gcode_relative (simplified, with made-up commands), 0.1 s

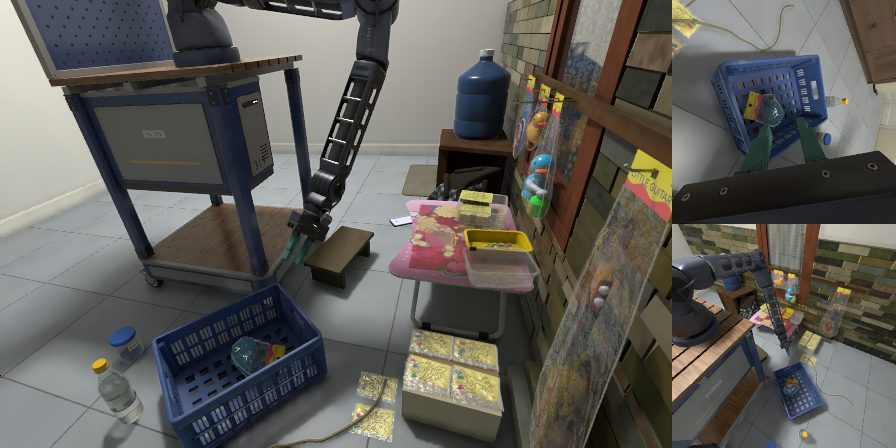R 497 -391 356, -32 -60 -74, -46 -58 67, 34. Camera 873 -1044 863, -30 82 -48, 95 30 -8

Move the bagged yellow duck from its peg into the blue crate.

G91 G1 X14.5 Y14.6 Z11.0 A-0.5 B-1.7 C-0.1 S34.2
